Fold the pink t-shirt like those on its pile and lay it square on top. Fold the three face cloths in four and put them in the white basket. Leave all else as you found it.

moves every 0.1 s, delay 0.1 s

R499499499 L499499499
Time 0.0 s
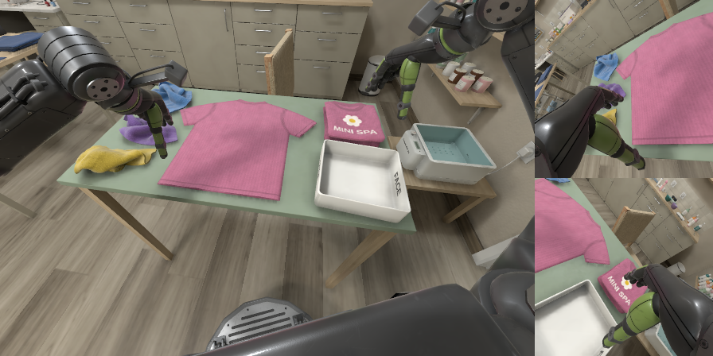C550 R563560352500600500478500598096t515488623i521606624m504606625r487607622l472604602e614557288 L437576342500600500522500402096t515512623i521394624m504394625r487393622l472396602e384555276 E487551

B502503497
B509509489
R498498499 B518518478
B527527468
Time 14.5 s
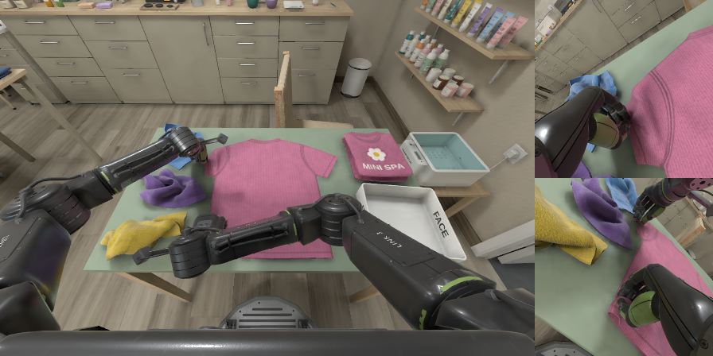C551 R455640302500600500488500599001t517546618i521561623m504563623r488564622l472567610e533596295 L438641378500600501524501403000t517453618i521440623m504437623r488435622l472433609e398582292 E500552

R501502498t499496502i500497500m500499501r500496500l500496500 Lt499504503i500501500m500501501l500504500
Rt499495503i500498500r500496500l500496500 L501503498t499507504i500500501r500503500l500503500
Rt499493503i500500501m500500501 Lt499508503i500498501r500503500
R501503498t500494502m500501501 Lm500500501l500502500
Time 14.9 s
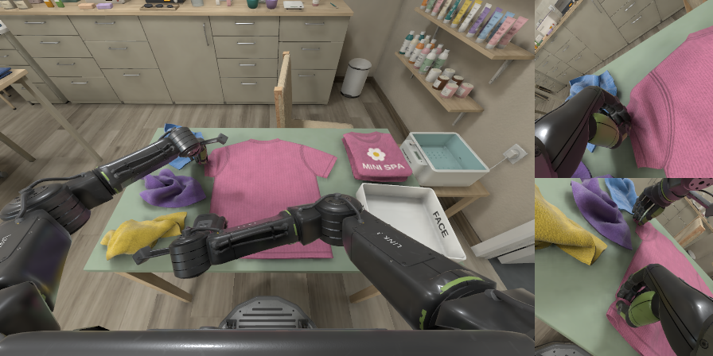C551 R455640302500600500488500599004t516541621i521559624m504562624r488560622l472562610e533596295 L438641378500600501524501403002t516457621i521441623m504439624r488439622l472438609e398582292 E500552

Rr500499500 Lt500506502i500497501r500502500
R501503498t500495501i500502500r500501500l500501500 L500504498t500505502m500499501r499500500l501500500
Rt499494502i500503501m500502501r500502500l500502500 Lt500507503i501496502m500497502r500498500l500498500
R501502498t500499501i500501501m500501501r500499500l500499500 Lt500501501i500498501m500499501r499500500l501500500
Rt500505499i500498500m500500501r500499500 Lt501495498i500501500m500501500r500501500l500501500
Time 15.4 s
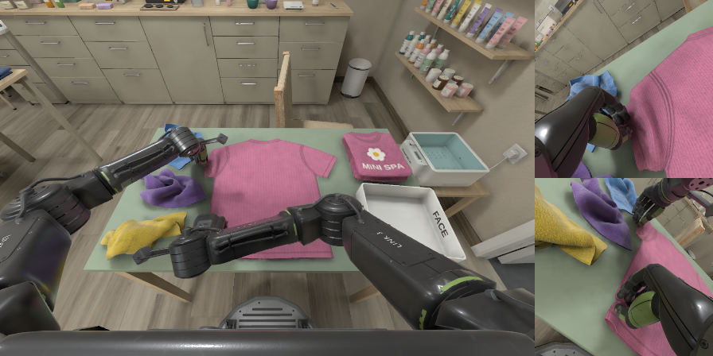C551 R455640302500600500488500599009t516537623i521560624m504562624r488560622l472562609e533596295 L438641378500600501524501403007t515462623i521440624m504439624r487441622l473438609e398582293 E500552

R501503499t501511497i500494499m500498500 L500504498499500500500t501492497i500503499m500502499r500502500l500503500
Rt501513496i500493498m500496499r500499500 Lt501492497i500504499
Rt502515494i500491497m500495499l500499500 Lt501488495i500507498m500504499l500501500
Rt502516493i499489496m500495499r500498500 Lt502482492i500510497m500505499
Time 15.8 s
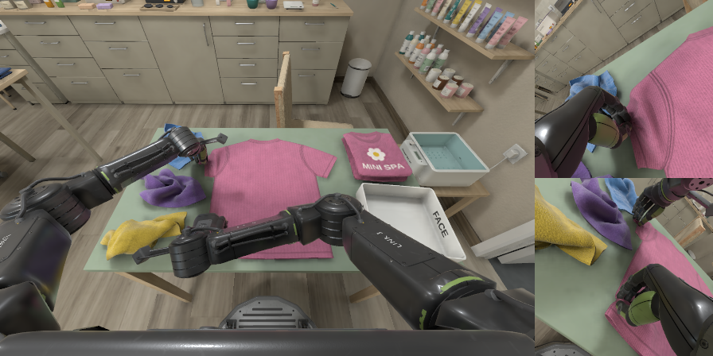C551 R455640302500600500488500599001t516543622i521558624m504561624r488558622l472560609e533596295 L438641378500600501524501403000t516456621i521442623m504440623r487442622l472440609e398582293 E500552

R501502497t503521489i499486494m500494498r500498500l500498500 Lt502481491i499511496m500506499
Rt503522489i499485494m500494498 Lt503482491i499511495m501505498r500501500
Rt503522489r500498500 Li499512495m501506498r500502500l500502500
R501503498i499484494l501499500 Lt503483491
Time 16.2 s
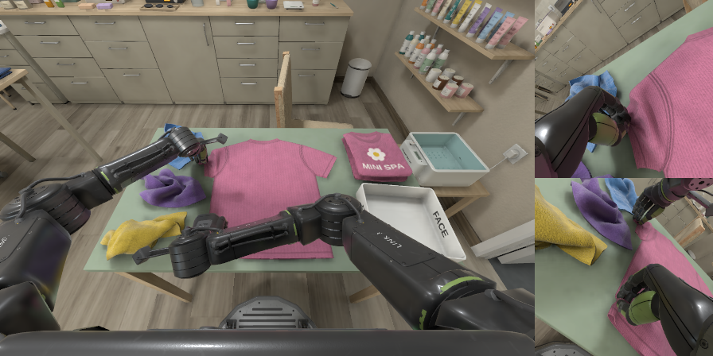C551 R455640302500600500488500599000t515545621i521558624m504558624r488557622l472559609e533596295 L438641378500600501524501403000t516451619i521443623m504442624r487442622l473441609e398582293 E500552

Rt503523489i499483494m501494498r500498500l501498500 Lm500507498
Rt503523488 Li499513495r500501500
Rm501493497 Lt503483491r500501500l500501500
R501503498t503524487i498482493r500498500l500499500 Li499514495r500501500
L500504498r500501500
Rm500493497l500499500 Lm501507498l500501500
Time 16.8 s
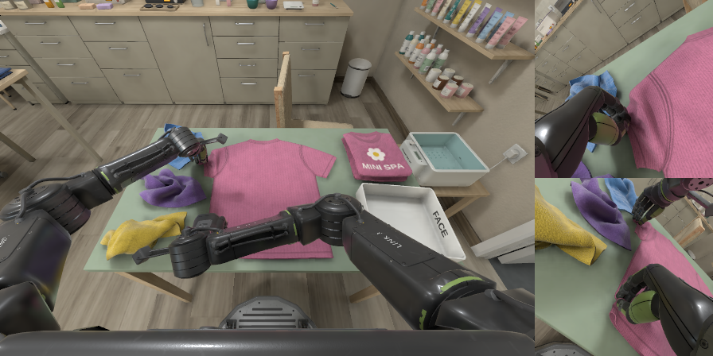C551 R455640302499600500488500599000t516545622i521558625m504557624r488554622l473556609e533596295 L438641378500600501524501403000t515450619i521443624m504442624r488445621l472443609e398582293 E500552

Lt503482490i499514494m501508497r500501500
Rm500493497
Ri501481492
R503501499499500500500 L500502498
R503500499499500501500e504505497 L501497498499501501500
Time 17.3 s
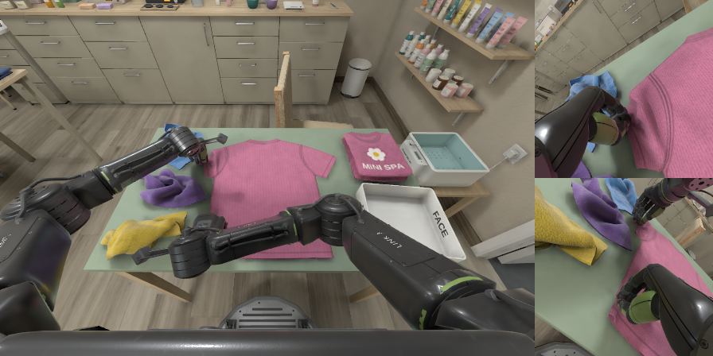C551 R455640302499600500488500599000t514545622i520558625m504557624r488553622l473555609e533596295 L438641378500600501524501403000t515450619i520444624m504443624r488446621l472444609e398582293 E500552

R502497499500500503500m501493497l500499500e506508495 L501490499499503502500
R503492498500501505500e509509495 L503482501499504504500
R505489499500501507500e512507497 L506476501499504504500i500515494
R506489499500501508500e514504500 L509475500499504504500
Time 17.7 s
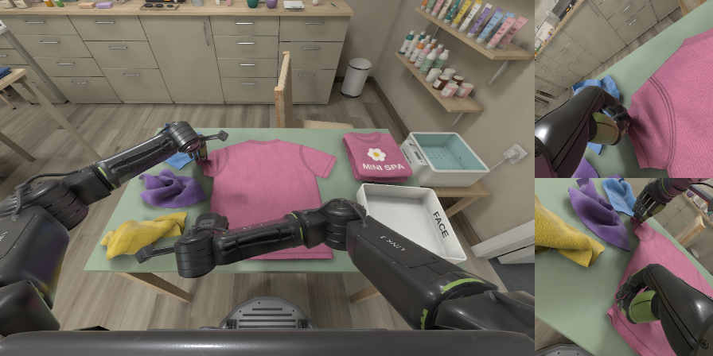C551 R456639302495600500489500599000t515546621i523557625m504557624r488553622l473554609e536599293 L439637378497600500521501402000t515449619i520443624m504443624r488446621l472444609e398580293 E500552

R507488499500501508500 L510476501499505505500
R508489499499501508500 L512478501499505505500r500501500l500501500
R509490500499502508500 L515479500500505504500
R509490500500502508500 L517479500500505504500
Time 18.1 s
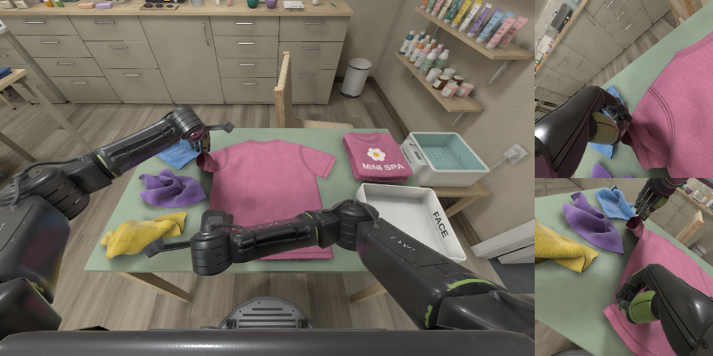C551 R458633302482598499491499600000t515546621i523557625m504557624r488553622l473554609e543601293 L443626379490599499513500401000t516449619i522444624m504443624r488447621l472444609e400576296 E500552

R510491499500501507500 L519481500499505504500
R512492499500501507500 L521482500499505504500
R513493500500501508500 L521484500499505505500
R513493500500501508500 L524485501500505505500
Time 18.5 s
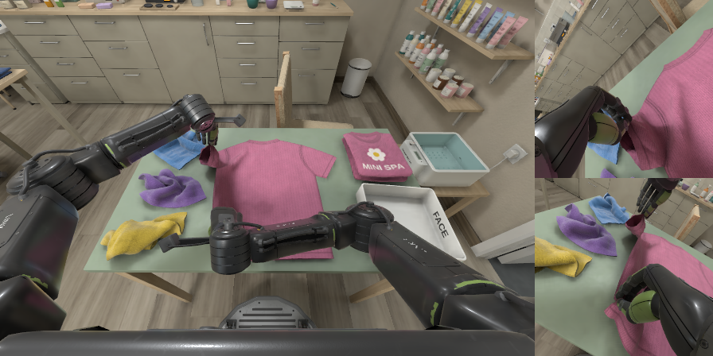C551 R462630302471596500493498600000t515546621i523557625m504557624r488553622l473554609e551602293 L451618379484599499505500400000t516449619i522444624m504443624r488447621l472445609e404573300 E500552

R513494499499502508500 L525488501500505504500
R514495499499502508500t504524487 L526491500499505504500
R514497500500501507500e524500496 L526493500499505504500e520492511
R514498500500501507500 L526494500499504504500
